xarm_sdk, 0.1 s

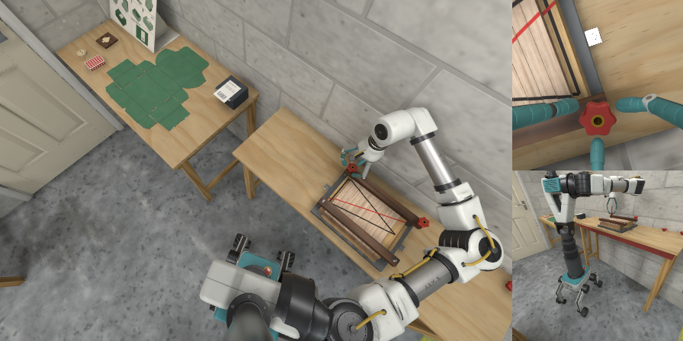R 560 -221 925, 0 0 -100, 95 31 0, 46, tips 0 -29 199, 25 14 199, -25 15 200. Base. Head 20 69. Camera 107 11 1787, 34 13 -93, 34 -94 -1
arm.set_servo_cartesian([560.1, -221.2, 925.1, 180.0, 0.0, 108.1])
arm.set_gripper_position(221)
arm.move_thumb(0.0, -29.2, 199.2)
arm.move_index(25.3, 14.2, 199.2)
arm.move_middle(-25.5, 14.5, 199.6)
base.move(0.0, 0.0, 0.0)
head.move(19.6, 68.6)

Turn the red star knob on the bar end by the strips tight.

arm.set_servo_cartesian([560.2, -221.0, 925.2, 180.0, 0.0, 108.0])
arm.set_gripper_position(206)
arm.move_thumb(0.0, -27.2, 199.2)
arm.move_index(23.3, 13.2, 199.2)
arm.move_middle(-22.5, 13.5, 199.6)
base.move(-0.1, -0.1, 0.0)
